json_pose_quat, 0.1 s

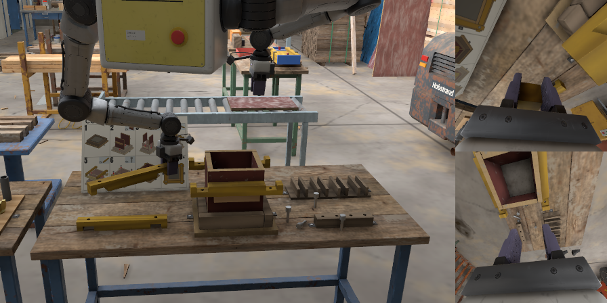R 350 -200 450, -2 5 -100, 95 30 0, 40. L 311 109 142, -4 3 -100, -67 -74 0, 35. Camera -1210 -423 826, 91 19 -36, 21 -98 2
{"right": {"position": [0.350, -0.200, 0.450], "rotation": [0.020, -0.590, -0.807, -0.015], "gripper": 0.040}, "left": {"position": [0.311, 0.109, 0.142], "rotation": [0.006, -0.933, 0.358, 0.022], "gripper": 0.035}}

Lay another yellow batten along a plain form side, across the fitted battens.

{"left": {"position": [0.318, 0.106, 0.168], "rotation": [0.006, -0.958, 0.285, 0.027], "gripper": 0.000}}
